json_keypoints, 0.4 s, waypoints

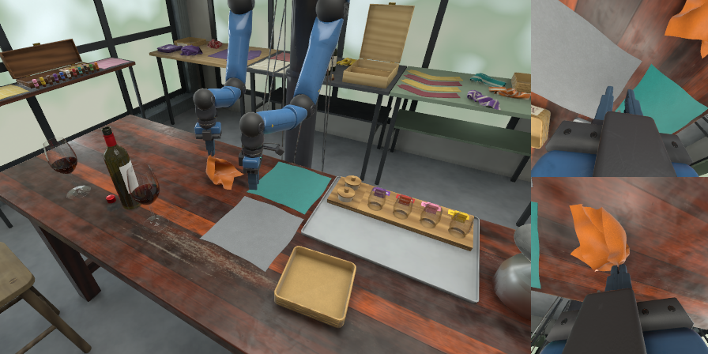R 514 -43 101, 0 0 -100, 60 -80 0, 2. L 578 228 101, 0 0 -100, -88 -47 0, 24. Base. Camera 1207 756 724, -64 -49 -59, -60 80 -1
{"right": {"points": [514.4, -43.4, 220.8, 507.6, -34.5, 100.8, 521.1, -52.2, 100.8]}, "left": {"points": [577.8, 228.4, 221.1, 559.0, 217.9, 101.0, 597.6, 238.2, 101.1]}, "base": [0.0, 0.0, 0.000]}

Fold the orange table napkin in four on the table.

{"right": {"points": [522.2, -62.1, 219.6, 512.8, -54.7, 99.7, 531.0, -69.2, 99.6]}, "left": {"points": [570.2, 200.3, 212.5, 551.4, 189.8, 92.5, 590.0, 210.1, 92.6]}}
